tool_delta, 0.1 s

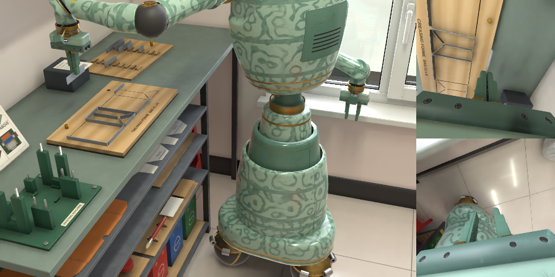R 569 1103 1965, -2 100 0, 92 1 -40, 30. L -417 689 1542, 0 100 3, -94 -1 34, 1. Base. Camera 1652, -1 52 85, 100 2 0

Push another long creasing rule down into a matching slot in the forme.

R500500500 L548480516500500499499 B500500500
